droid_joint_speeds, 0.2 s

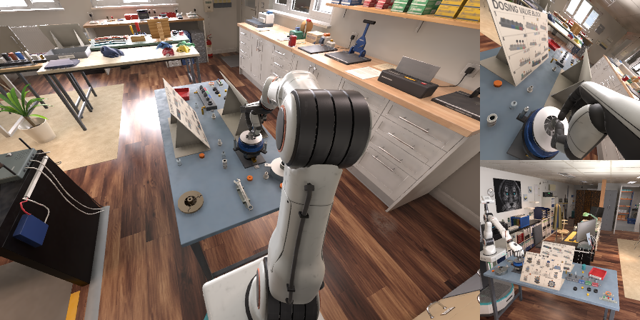R joints 24 13 100 12 39 -46, 661 -199 158, 0 0 -100, 100 -7 0, 0, tips 24 52 154, 26 80 157, 9 62 97, -14 58 86, -30 57 78. Torso joints 460. Base. Head -22 45. Camera 17 125 689, 66 -27 -71, -37 -93 0

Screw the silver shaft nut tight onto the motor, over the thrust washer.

[-0.19, -0.13, 0.16, -0.95, -0.33, 1.75, 1.00, 0.000, 0.010, -0.002, 0.000, -0.006, -0.006, 0.000, 0.003, -0.010, 0.001, 0.001, -0.007, 0.000, 0.005, -0.007, 0.000, 0.000, 0.000, 0.00, 0.00, 0.00]
